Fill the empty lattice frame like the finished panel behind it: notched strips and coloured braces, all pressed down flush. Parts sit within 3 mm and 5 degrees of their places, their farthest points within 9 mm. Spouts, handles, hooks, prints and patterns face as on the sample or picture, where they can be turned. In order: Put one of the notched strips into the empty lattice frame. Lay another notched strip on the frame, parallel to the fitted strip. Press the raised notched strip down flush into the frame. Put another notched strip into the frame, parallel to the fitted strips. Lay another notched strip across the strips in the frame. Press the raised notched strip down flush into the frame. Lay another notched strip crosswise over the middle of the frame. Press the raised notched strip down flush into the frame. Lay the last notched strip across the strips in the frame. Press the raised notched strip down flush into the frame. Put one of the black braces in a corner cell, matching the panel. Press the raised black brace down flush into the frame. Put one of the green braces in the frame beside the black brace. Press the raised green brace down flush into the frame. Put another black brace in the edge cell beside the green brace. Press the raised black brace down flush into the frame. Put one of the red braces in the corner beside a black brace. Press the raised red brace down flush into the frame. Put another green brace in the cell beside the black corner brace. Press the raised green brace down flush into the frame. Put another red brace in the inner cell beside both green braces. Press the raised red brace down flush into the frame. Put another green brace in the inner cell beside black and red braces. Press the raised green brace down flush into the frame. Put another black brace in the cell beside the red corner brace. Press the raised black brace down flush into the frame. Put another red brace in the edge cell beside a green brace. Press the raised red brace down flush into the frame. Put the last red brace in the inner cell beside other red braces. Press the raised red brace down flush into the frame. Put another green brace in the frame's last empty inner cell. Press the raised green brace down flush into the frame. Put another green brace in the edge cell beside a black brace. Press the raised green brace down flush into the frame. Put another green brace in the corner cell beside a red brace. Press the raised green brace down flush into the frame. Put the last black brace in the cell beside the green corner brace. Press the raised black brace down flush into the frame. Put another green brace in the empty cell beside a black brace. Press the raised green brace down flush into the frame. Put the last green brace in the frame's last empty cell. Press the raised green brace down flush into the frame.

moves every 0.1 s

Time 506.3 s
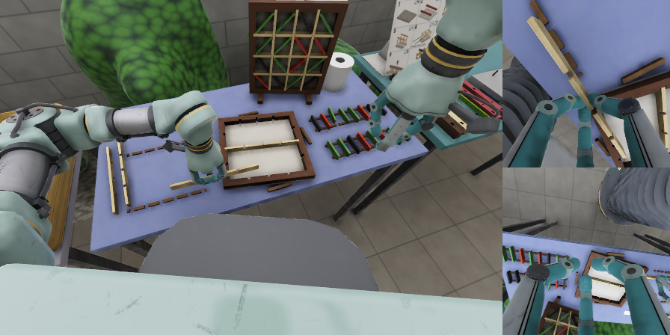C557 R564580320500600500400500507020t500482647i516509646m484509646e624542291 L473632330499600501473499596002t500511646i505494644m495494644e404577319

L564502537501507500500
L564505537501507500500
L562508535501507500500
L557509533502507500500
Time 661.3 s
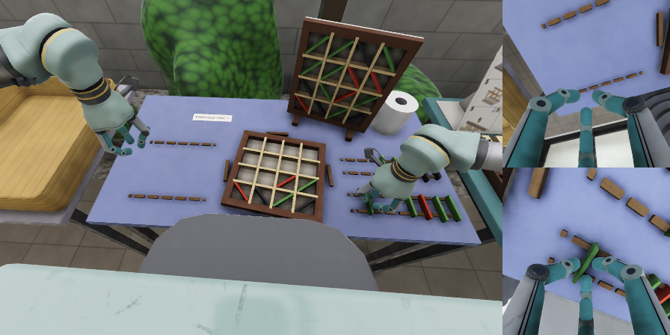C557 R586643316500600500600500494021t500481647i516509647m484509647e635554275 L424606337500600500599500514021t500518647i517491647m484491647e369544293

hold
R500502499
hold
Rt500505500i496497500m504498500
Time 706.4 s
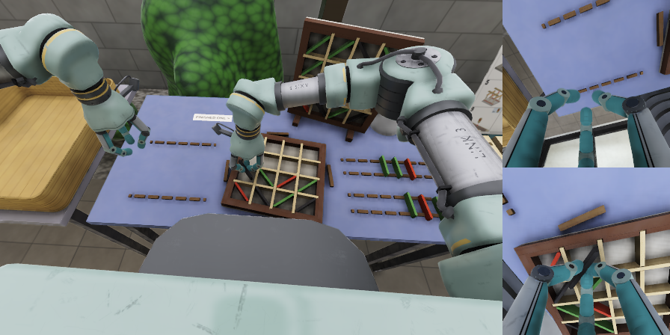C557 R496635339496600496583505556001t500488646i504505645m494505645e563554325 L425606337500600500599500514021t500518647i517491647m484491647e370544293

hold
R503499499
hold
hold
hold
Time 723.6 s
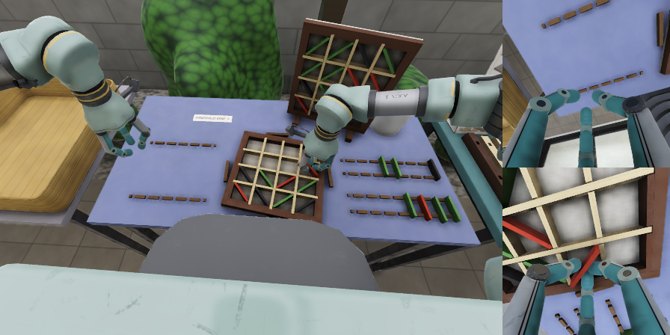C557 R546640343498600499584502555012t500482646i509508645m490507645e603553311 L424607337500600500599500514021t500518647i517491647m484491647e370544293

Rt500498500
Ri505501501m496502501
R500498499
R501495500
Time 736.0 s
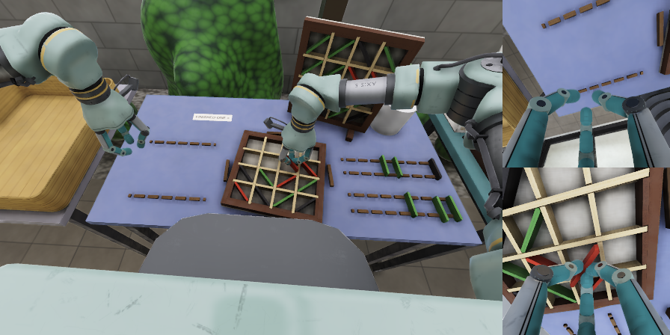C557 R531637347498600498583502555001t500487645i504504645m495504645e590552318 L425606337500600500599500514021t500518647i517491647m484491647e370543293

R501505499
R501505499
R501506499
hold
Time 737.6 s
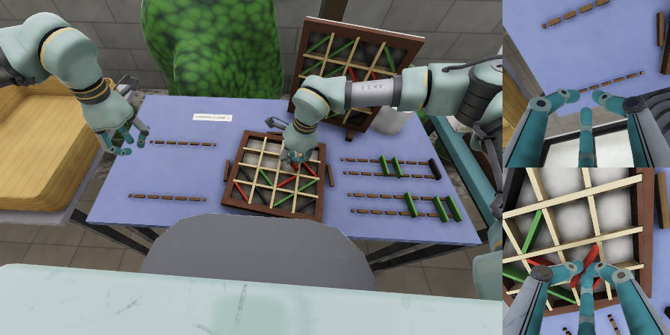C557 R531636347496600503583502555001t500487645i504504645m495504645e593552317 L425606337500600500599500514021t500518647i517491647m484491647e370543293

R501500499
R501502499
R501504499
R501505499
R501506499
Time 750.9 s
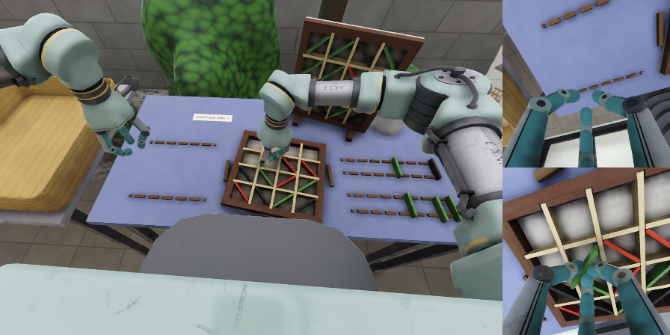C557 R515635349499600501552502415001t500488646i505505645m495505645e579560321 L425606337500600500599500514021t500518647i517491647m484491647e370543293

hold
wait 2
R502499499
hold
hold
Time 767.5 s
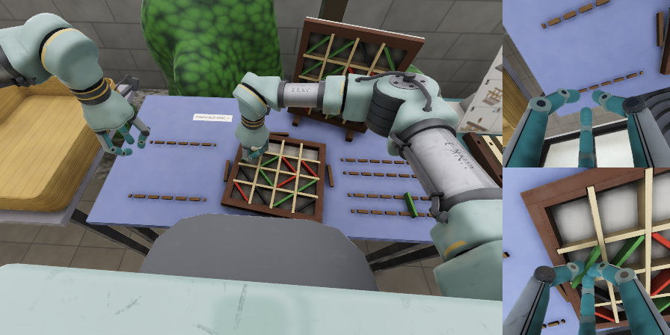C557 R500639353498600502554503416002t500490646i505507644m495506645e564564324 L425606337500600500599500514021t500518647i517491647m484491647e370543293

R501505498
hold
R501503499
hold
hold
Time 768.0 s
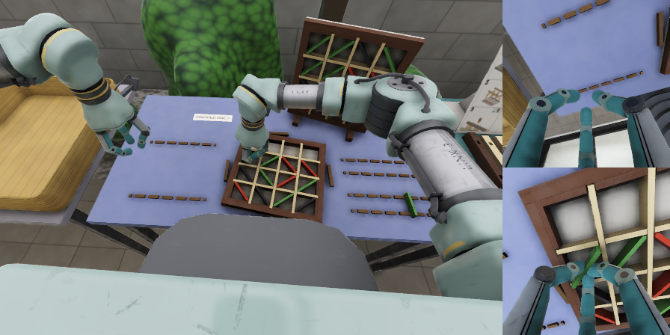C557 R500640353498600503554503416002t500490646i505507644m495506645e564565324 L425606337500600500599500514021t500518647i517491647m484491647e370543293

hold
R501500499
R501499499t500521488i480485484m522485482
Rt500507496i492495495m508494495
Rt500499500i501500500m499500500
Rt500498500i502501500m498501500
Rt500497500i503501500m498501500
Rt500496500i503501500m497501500
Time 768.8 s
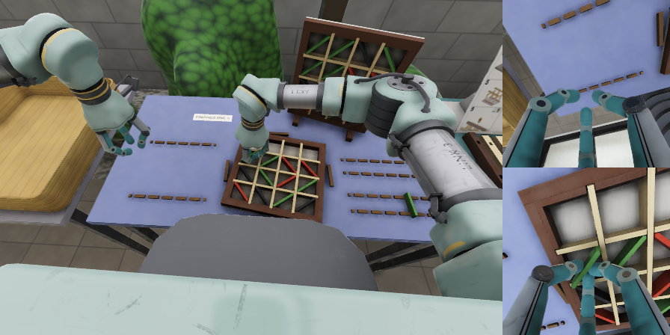C557 R500640353498600502554503416008t500487647i507508645m492508646e564565324 L425606337500600500599500514021t500518647i517491647m484491647e370543293

Rt500493500i509503501m491503500
Ri511502502m489503500
Ri508501502m492501501
Rt500499500i503500501
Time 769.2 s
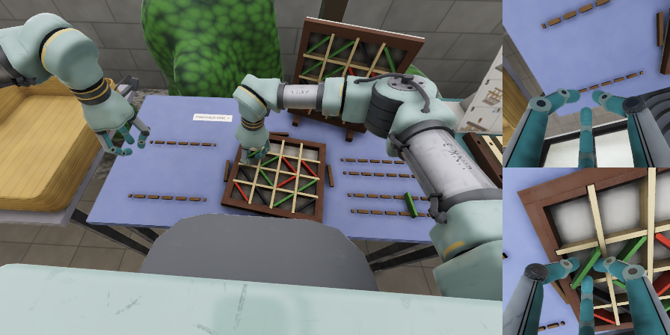C557 R500640353498600502554503416023t500480647i517510646m483511646e564565324 L425606337500600500599500514021t500518647i517491647m484491647e370543293

Rm500499501
R502495498
R502491498
R502487498
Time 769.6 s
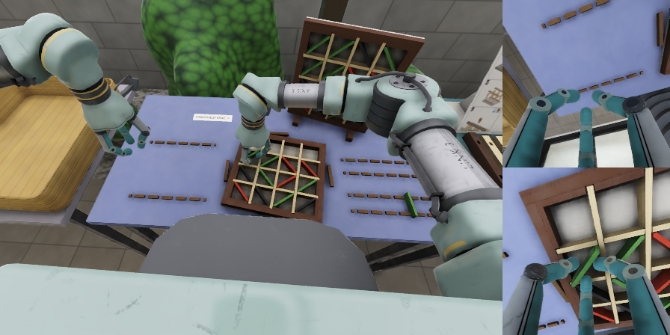C557 R500638353498600502554503416024t500480647i517510646m483510647e564564324 L425606337500600500599500514021t500518647i517491647m484491647e370543293

R501486499
R499488501
R498490504500501500500
R496496506
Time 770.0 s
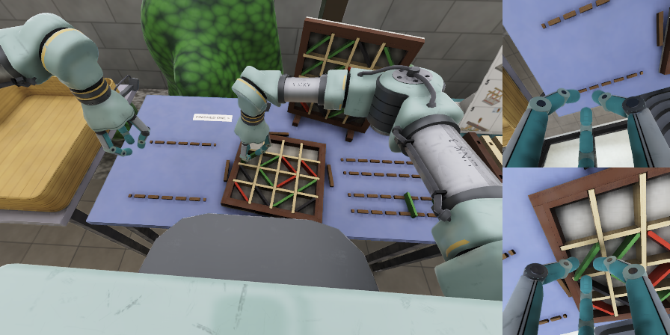C557 R499635354498600502553503415024t500480647i517510646m483510647e564562324 L425606337500600500599500514021t500518647i517491647m484491647e370543293

R496500507499501499500
R497505504
R499508502
R500510499
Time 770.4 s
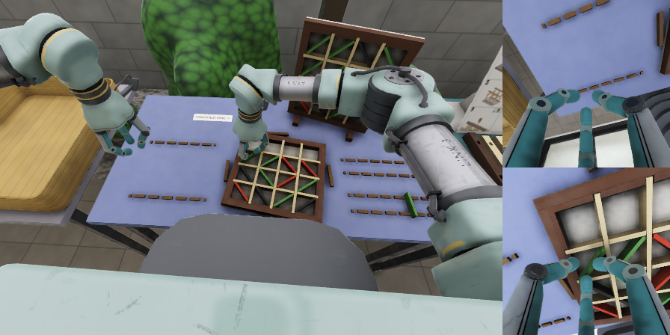C557 R498636355499600501553502415023t500480647i517510646m484510647e561562324 L425606337500600500599500514021t500518647i517491647m484491647e370543293

R501512499i501500501m499500500
R501514499
R501514499
R501512499
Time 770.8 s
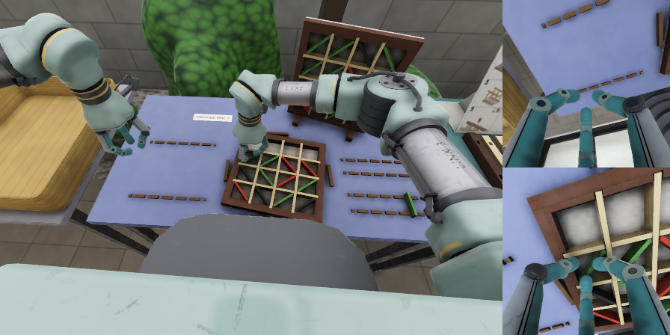C557 R498640356499600501553502415023t500480647i516510646m484510646e560564324 L425606337500600500599500514021t500518647i517491647m484491647e370543293

R501509499m498500501
hold
hold
Ri502501501m498500501
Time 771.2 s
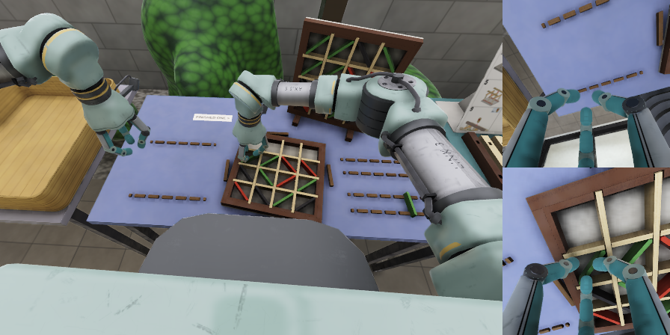C557 R498640356499600501553502415023t500480647i517510646m484510646e560565325 L425606337500600500599500514021t500518647i517491647m484491647e370543294

hold
Ri502501502m497501502
hold
R502504498
R502498498
R504490498i503501502m496500502
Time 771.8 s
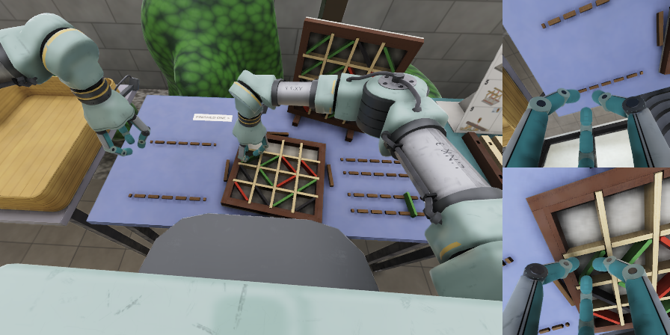C557 R498640356499600501553501415023t500480647i516510646m483510646e560564324 L425606337500600500599500514021t500518647i517491647m484491647e370543293

R507479497500499501500i503501502
R517473493501497501500t500502499i498498499m502499499
R530476488501493501500t500506498i491495496m509496496
R545485482500490500500t500501500i497499499m503500499
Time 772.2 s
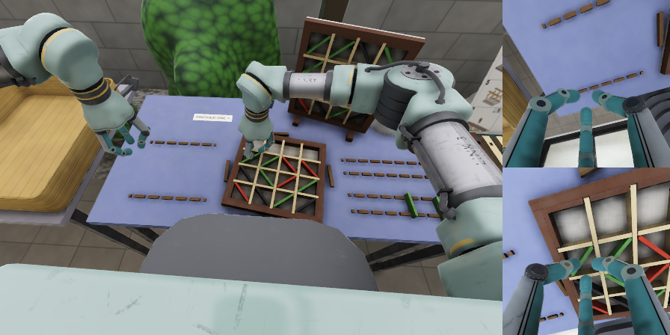C557 R504633353499600502557502418017t500483645i514508646m485508645e566560324 L425606337500600500599500514021t500518647i517491647m484491647e370543293

R556493479500487500500t500502499i496498498m504498498
R563497478499486500500t500498501i503502501m498501501
R565499477499485500500
R566499476499485499500
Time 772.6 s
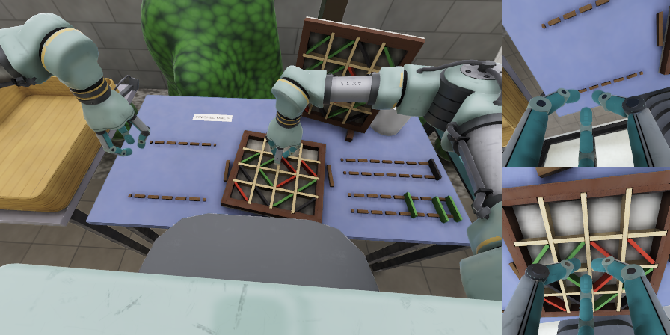C557 R524632346498600501569502427019t500482646i515509646m485509646e585557320 L425606337500600500599500514021t500518647i517491647m484491647e370543293

R565499476500485499500m499501501
R565499476500485499500
R566499476499485500500
R566499476499485500500
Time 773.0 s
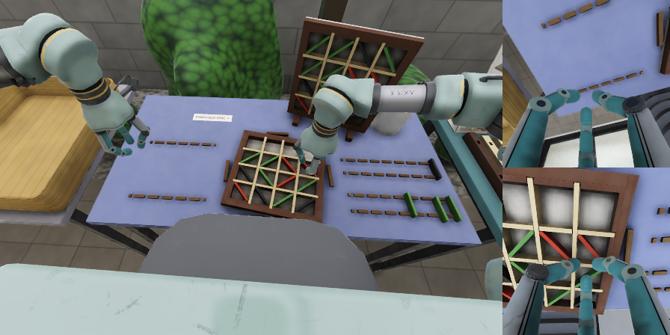C557 R545632339499600501580502440021t500482646i516509646m484509647e604554310 L425606337500600500599500514021t500518647i517491647m484491647e370543293

R566499476499485500500
R566499476500485499500
R566499476500485499500
R565499476500485499500
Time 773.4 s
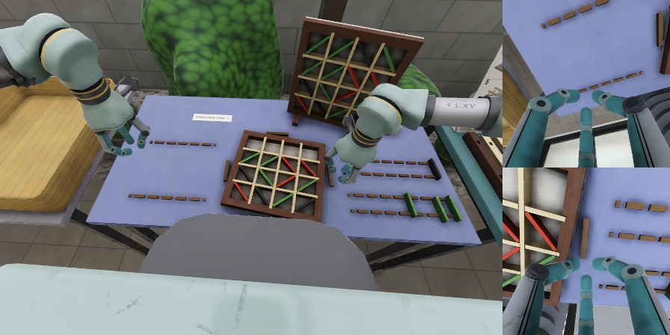C557 R566632332499600501589501455021t500482646i516509646m484509647e621551296 L424606337500600500599500514021t500518647i517491647m484491647e369543293

R565499476499485500500
R565499476499485500500
R565499476500485500500
R565502476500485499500
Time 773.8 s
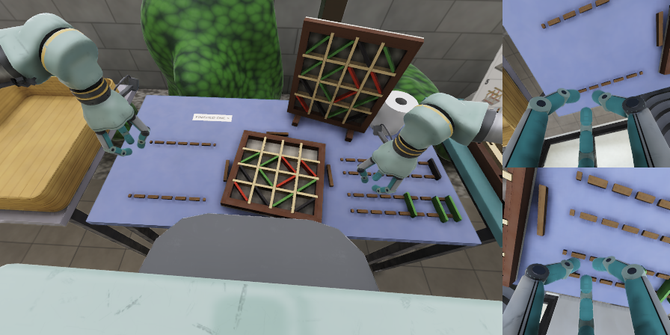C557 R587632324499600500596501471021t500482646i516509646m484509647e633549279 L424606337500600500599500514021t500518647i517491647m484491647e369543293

R565505476500485499500
R564509476500485499500
R562512477500486499500
R553512480500488499500
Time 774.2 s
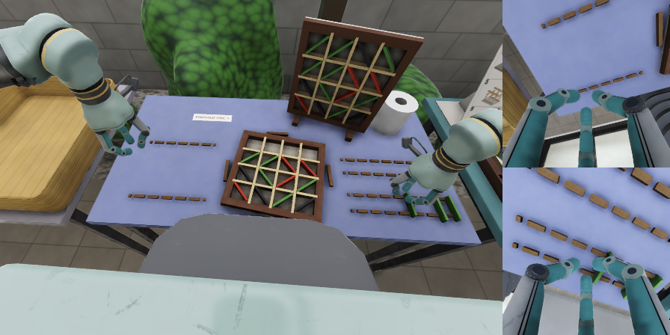C557 R608635317500600500599500487021t500482646i516509646m484509647e641549262 L424606337500600500599500514021t500518647i517491647m484491647e369543293

R540510485500491499500
R525506490500494499500
hold
hold
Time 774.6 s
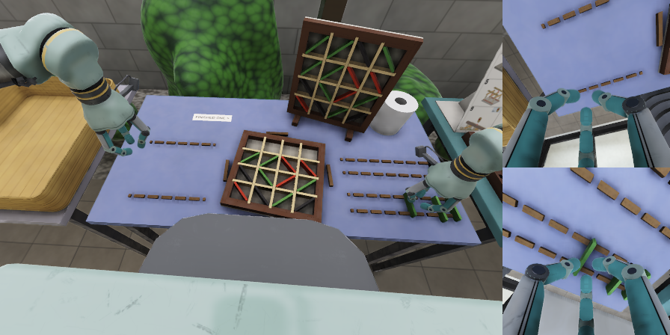C557 R616638314500600500600500493021t500482646i516509646m484509647e642550255 L424606337500600500599500514021t500518647i517491647m484491647e369543293

R500498499500499500500
hold
hold
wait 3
R499499500
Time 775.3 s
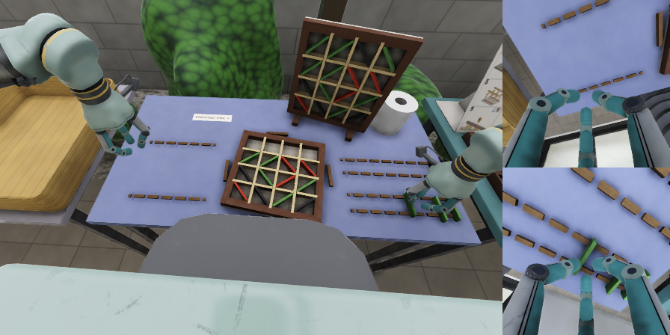C557 R616638314500600500600500494021t500482646i516509646m484509647e643550254 L424606337500600500599500514021t500518647i517491647m484491647e369543293

R498499500
hold
hold
hold
R499503499
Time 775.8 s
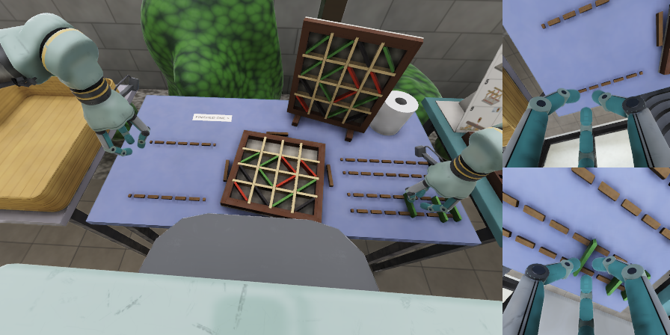C557 R616638314500600500600500494021t500482646i516509646m484509647e642550255 L424606337500600500599500514021t500518647i517491647m484491647e369543293

R499508499500501500500
R499513499
R500515498
R500513498
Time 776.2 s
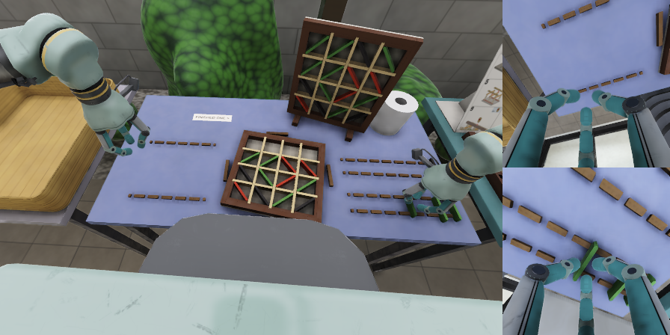C557 R616641314500600500600500493021t500482646i516509646m484509647e642552256 L424606337500600500599500514021t500518647i517491647m484491647e369543293

R500510498
hold
hold
hold
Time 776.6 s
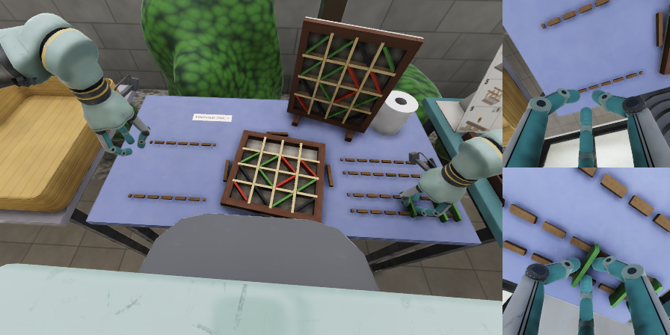C557 R616644314500600500600500493021t500482646i516509646m484509647e642552257 L424606337500600500599500514021t500518647i517491647m484491647e369543293

Rt500504500i497498500m504498500
hold
Rt500504500i497498500m504497500
Rt500504500i496498500m505497500
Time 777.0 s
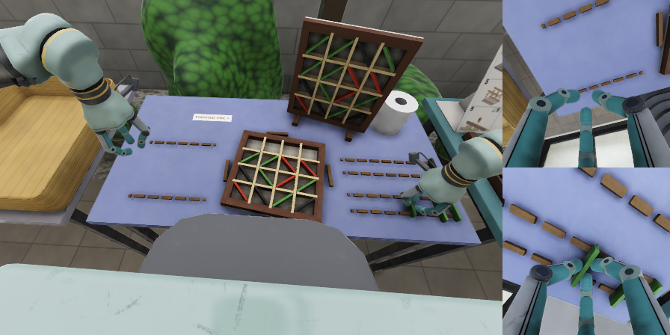C557 R616644314500600500600500493013t500485646i513508646m488507647e642552257 L424606337500600500599500514021t500518647i517491647m484491647e369543293

Rt500504500
Rt500499500i496498500m500499500
Ri496497500m499500499
Ri496497500
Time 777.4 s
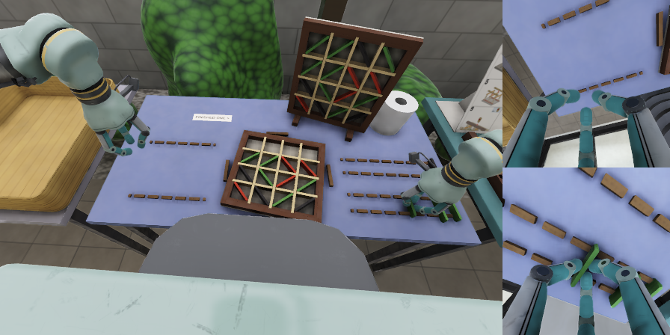C557 R616644314500600500600500493011t500485647i510506647m489507647e642552257 L424606337500600500599500514021t500518647i517491647m484491647e369543293

Ri496497500
Rt500507497i494496496m508495496
Rt500517491i482489486m520488487
R499499499t500526484i473483475m529483477
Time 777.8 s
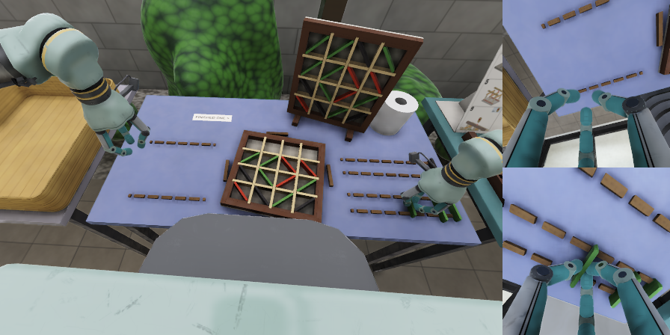C557 R616644314500600500600500493003t500487646i505505645m494505644e642552257 L424606337500600500599500514021t500518647i517491647m484491647e369543293

Rt500526483i473482474m528483476
Ri474483475
Rt500525484
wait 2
R500493499
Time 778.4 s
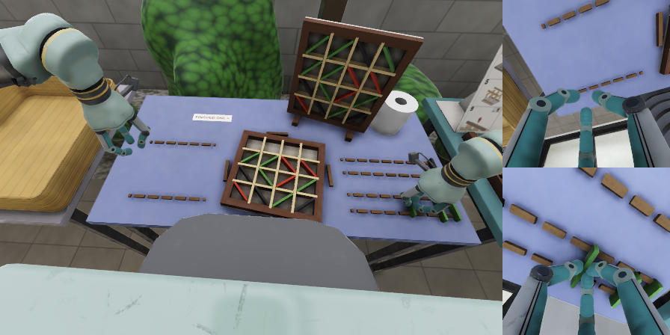C557 R616644314500600500600500493001t500487645i505505644m495505644e642552257 L424606337500600500599500514021t500518647i517491647m484491647e369543293

R500485500
R499474500
R496468502500499500500
R487469507500496500500e499489508
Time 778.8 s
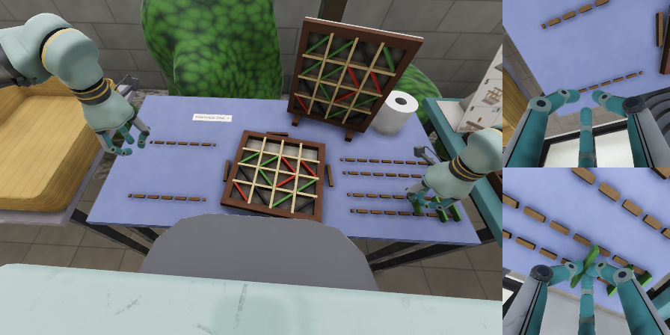C557 R615637314500600500600500494001t500487645i505505644m495505644e642551255 L424606337500600500599500514021t500518647i517491647m484491647e369543293

R476476515500493500500e493490522
R461485525500490500500e488490540
R450493532500487500500e481494555
R442497537500485500500e476495561
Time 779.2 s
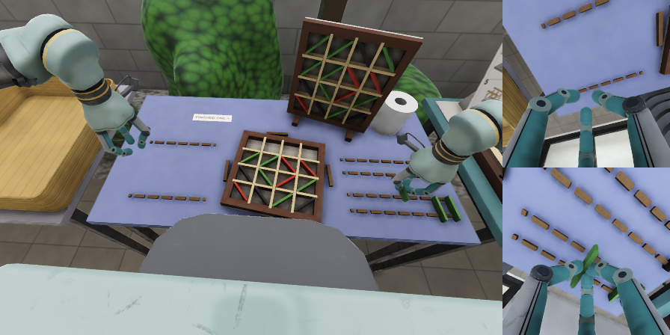C557 R603632323500600500600500505001t500487645i505505644m495505644e640548265 L424606337500600500599500514021t500518647i517491647m484491647e369544293

R440498539500484500500e471496563
R439499539500484501500e465497564
R439498539500484501500e461500562
R439499539500484501500e458501559
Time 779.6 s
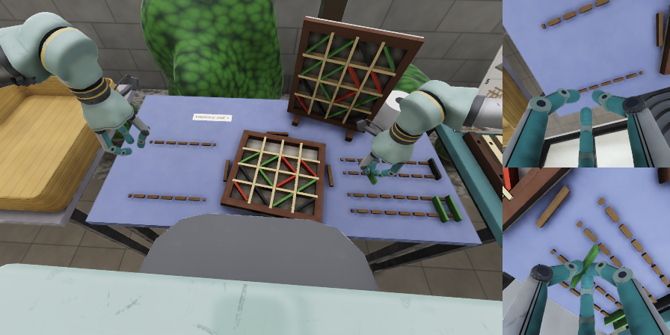C557 R584632336500600499597500523001t500487645i505505644m495505644e630546285 L424606337500600500599500514021t500518647i517491647m484491647e369543293

R439500539500484501500e455502555
R439501539501484501500
R440503539501484501500
R441505537501484500500
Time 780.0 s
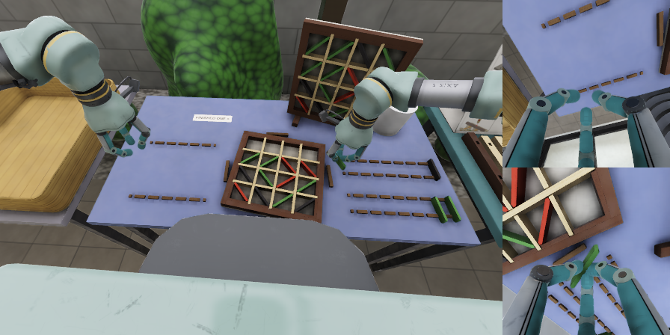C557 R564634349499600499591501541001t500488645i505505644m495505644e615548302 L424607337500600500599500514021t500518647i517491647m484491647e370544293

R445506535500485500500
R456505527500488500500
R469503519500492501500
R484501510501496501500
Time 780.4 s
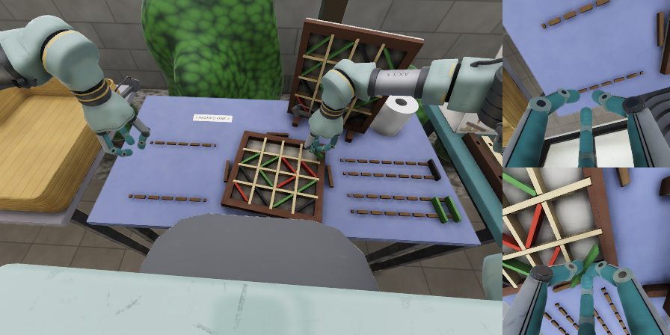C557 R550636358499600498585501552001t500488645i505505644m495505644e600550313 L425607337500600500599500514021t500518647i517491647m484491647e370544292

hold
hold
hold
hold
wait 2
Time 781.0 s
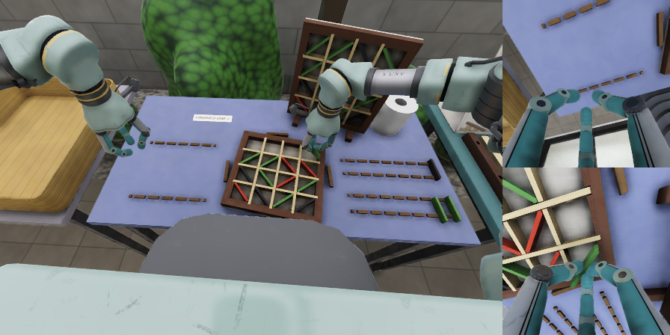C557 R549636359499600499585501553001t500488645i505505644m495505644e598551314 L425606337500600500599500514021t500518647i517491647m484491647e370544293

hold
R502499498
hold
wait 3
R500502499500499500500
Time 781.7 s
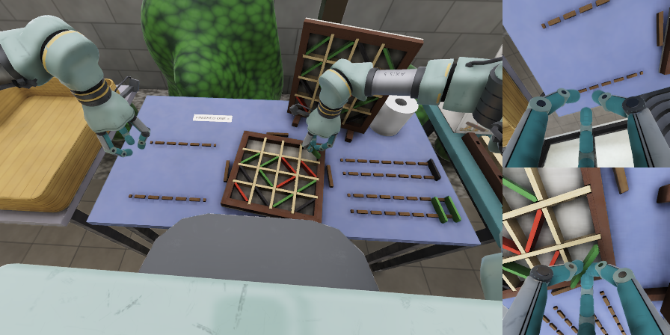C557 R549636358499600499585501553001t500488645i505505644m495505644e598551314 L425606337500600500599500514021t500518647i517491647m484491647e370544293

R500506500499499501500
R500508500
R500507500
R500506499
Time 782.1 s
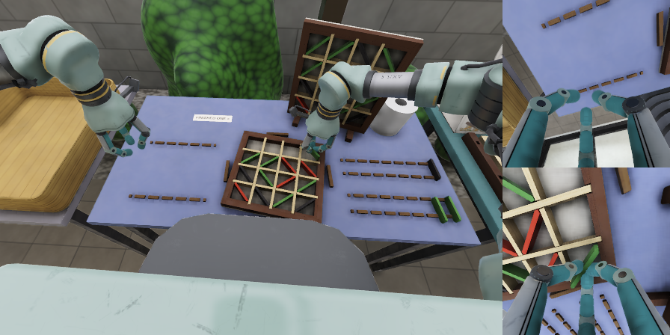C557 R549638359498600498585502553001t500488645i505505644m495505644e598552314 L425606337500600500599500514021t500518647i517491647m484491647e370544293

R500505498
R501506498
R501506498
hold
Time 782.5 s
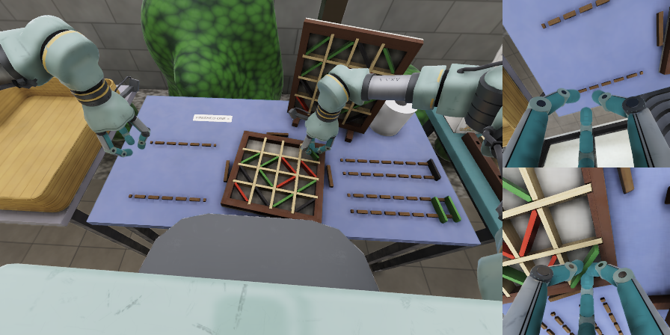C557 R549640359498600499585502553001t500488645i505505644m495505644e597553314 L425606337500600500599500514021t500518647i517491647m484491647e370544293

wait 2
R501501499
R501499499t500519489i479486483m520487484
Rt500507497i492495495m508495495
Rt500499500i501500500m499500500
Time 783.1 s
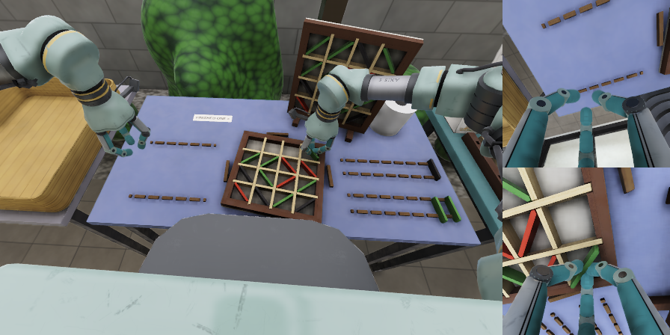C557 R549640359498600498584503553003t500487646i505505645m494505644e597554314 L425607337500600500599500514021t500518647i517491647m484491647e370544293

Rt500498500i502501500m498501500
Rt500497500i503501500m498501500
Rt500497500i503501500m497502500
R500499498t500494500i509504501m493503501
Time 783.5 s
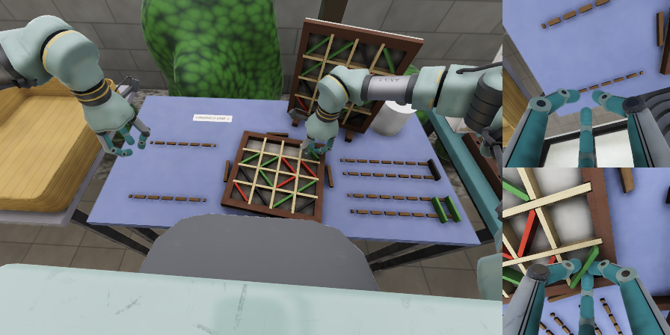C557 R549640359498600498584502553010t500483646i508507645m491507644e597554314 L425606337500600500599500514021t500518647i517491647m484491647e370544293

Ri509504501m492503501
Rt500498501m493503502
Ri504501501
R501498499
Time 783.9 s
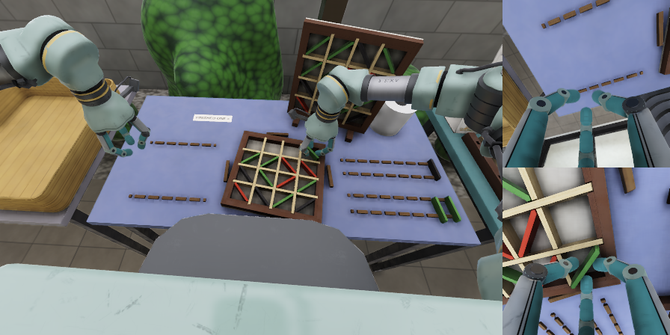C557 R549640359498600498584502553023t500480647i516510646m484510646e597554314 L425606337500600500599500514021t500518647i517491647m484491647e370544293

R501495499m498500501
R502491500i501500500
R502488499m499500500
R501486499
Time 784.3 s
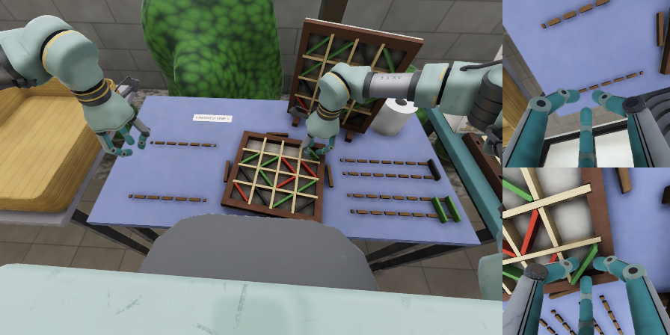C557 R549638359498600498584502554024t500480647i517510646m482510647e598552314 L425606337500600500599500514021t500518647i517491647m484491647e370544293

R498488497
R494490495
R492496494
R491500493
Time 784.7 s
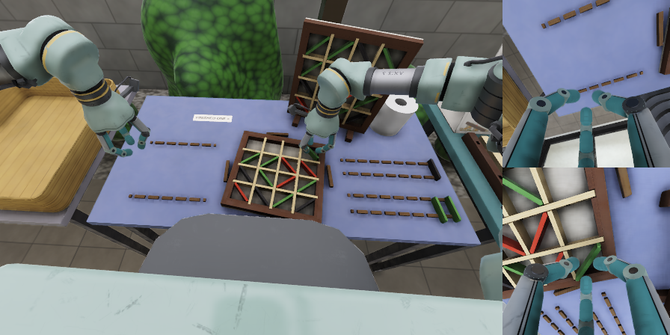C557 R547635358498600499584502553024t500480647i518510646m482510646e598550314 L425606337500600500599500514021t500518647i517491647m484491647e370544293

R494506495
R497509496
R500511498
R501514498
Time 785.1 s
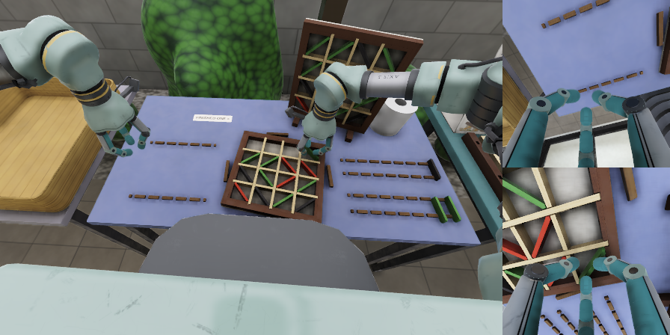C557 R546637357498600499585502553024t500480647i517510646m483510646e597552315 L425606337500600500599500514021t500518647i517491647m484491647e370544293

R501516498
R501517498
R501514498i501501501m499501501
R501511498
